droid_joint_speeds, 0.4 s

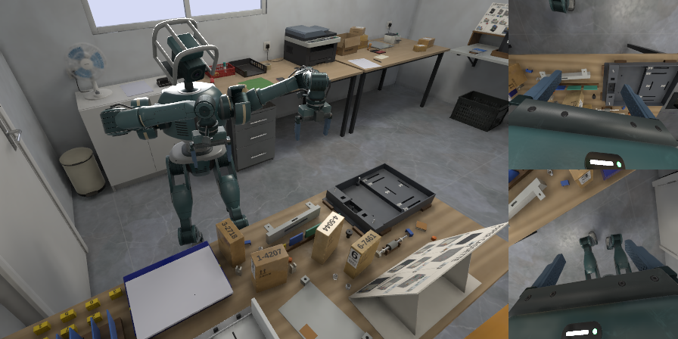R joints 116 10 -89 85 -65 98 -104, 415 19 1086, 0 0 -100, 0 -100 0, 110. L joints 152 66 -132 94 113 -106 22, 399 415 1112, 0 0 -100, 0 100 0, 110. Torso joints 338. Base. Camera 1250 -66 1673, -76 22 -61, 29 96 -2

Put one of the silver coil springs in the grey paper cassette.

[0.00, 0.00, 0.00, 0.00, 0.00, 0.00, 0.00, 0.00, 0.00, 0.00, 0.00, 0.00, 0.00, 0.00, 0.00, 0.00, 0.000, 0.274, -0.063, 0.185]
